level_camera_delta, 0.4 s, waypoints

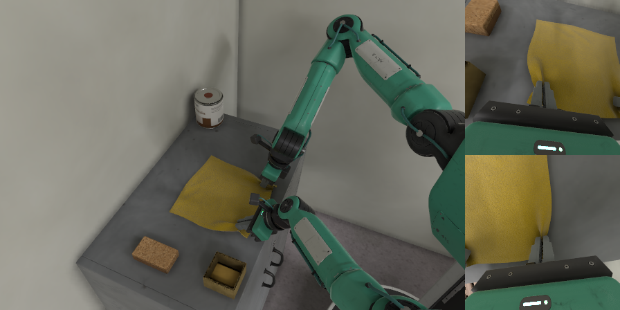R 110 877 728, -24 96 11, 43 0 90, 4. L 31 876 569, -64 70 31, 43 0 90, 4. Camera 1794, 0 72 70, 100 -1 0

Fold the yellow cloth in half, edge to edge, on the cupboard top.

R500464497499500498496 L503464498501500500502
